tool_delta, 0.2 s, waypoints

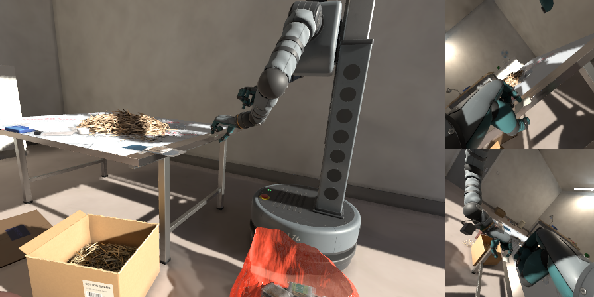R 101 63 1104, -40 83 -39, -60 -56 -58, 0, tips 21 44 80, 17 48 125, 6 44 74, -10 40 66, -23 39 60. L -16 186 1008, -46 82 33, 67 57 -48, 23, tips 15 -20 124, 15 -72 125, 6 -43 74, -10 -40 66, -21 -39 60. Camera 670, 1 24 97, 100 -5 0

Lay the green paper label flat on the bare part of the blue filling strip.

R500500500t500500500i500500500m500500500r500500500l500499500 L500500500500500500501t500500500i499498500m500500500r500500500l500501500
